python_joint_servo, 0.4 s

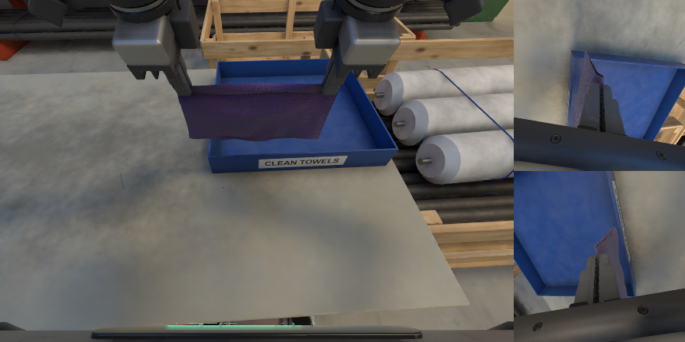R joints 126 36 -107 116 -79 79 -14, 417 -114 1047, 29 0 -96, -96 0 -29, 3. L joints 107 38 -86 116 -88 94 -11, 415 114 1048, 30 0 -96, 96 1 30, 3. Torso joints 378. Base. Head 0 54. Camera 113 0 1241, 58 0 -81, 0 -100 0
right.servo_j([2.191, 0.636, -1.868, 2.023, -1.381, 1.373, -0.241])
right.gripper.move(0.003)
left.servo_j([1.869, 0.668, -1.497, 2.032, -1.539, 1.636, -0.200])
left.gripper.move(0.003)
torso.move(0.378)
base.move(0.000, 0.000, 0.000)
head.move(-0.001, 0.948)

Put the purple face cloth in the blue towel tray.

right.servo_j([2.148, 0.660, -1.901, 1.947, -1.547, 1.307, -0.314])
right.gripper.move(0.002)
left.servo_j([1.844, 0.584, -1.532, 1.907, -1.701, 1.573, -0.236])
left.gripper.move(0.001)
base.move(0.000, 0.000, 0.001)
